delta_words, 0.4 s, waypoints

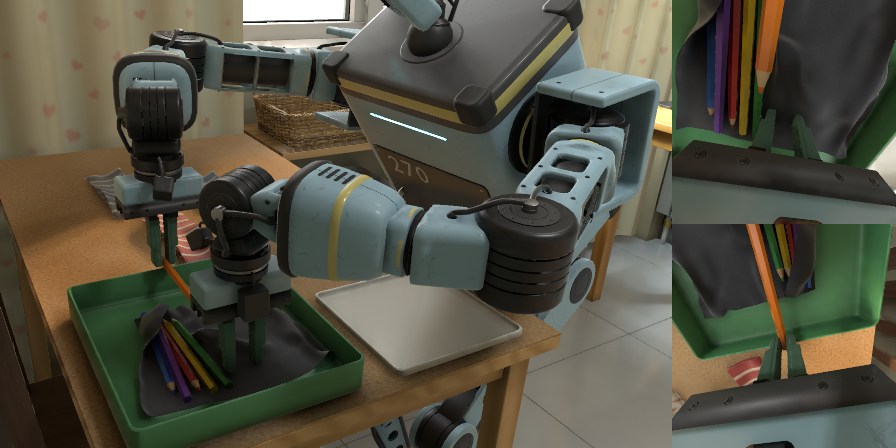R -227 436 864, 0 100 -1, -86 0 -52, 9. L -92 488 697, 1 100 0, 86 -1 52, 24. Base. Camera 506, 2 40 92, 100 -5 0

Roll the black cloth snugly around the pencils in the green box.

R right 0 close 2 L left 8 down 1 near 4 tipright 1 B500500500
